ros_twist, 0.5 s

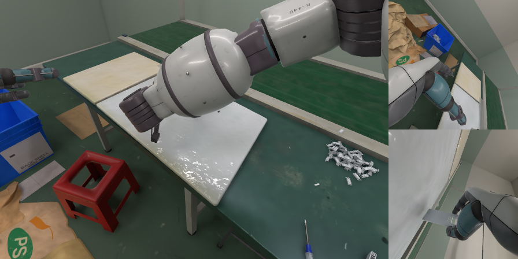R 867 -13 873, 54 -82 -19, 84 55 1, 24, tips 21 27 153, 22 88 154, 9 56 79. L 665 326 1007, 81 -49 -32, -34 -84 42, 119, tips 21 13 152, 30 -130 154, 6 -130 154. Camera 261 -2 1233, 73 -3 -68, -4 -100 0

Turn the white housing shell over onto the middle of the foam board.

right_twist: {linear: {x: 0.006, y: 0.003, z: -0.002}, angular: {x: -0.03, y: -0.03, z: 0.00}}
right_gripper: {position: 0.009}
right_thumb: {thumb_x: 0.000, thumb_y: 0.000, thumb_z: 0.000}
right_index: {index_x: 0.000, index_y: 0.000, index_z: 0.000}
right_middle: {middle_x: 0.000, middle_y: 0.000, middle_z: 0.000}
left_twist: {linear: {x: -0.001, y: 0.002, z: 0.000}, angular: {x: 0.00, y: 0.00, z: 0.00}}
left_gripper: {position: 0.119}
left_thumb: {thumb_x: 0.000, thumb_y: 0.000, thumb_z: 0.000}
left_index: {index_x: 0.000, index_y: 0.000, index_z: 0.000}
left_middle: {middle_x: 0.000, middle_y: 0.000, middle_z: 0.000}
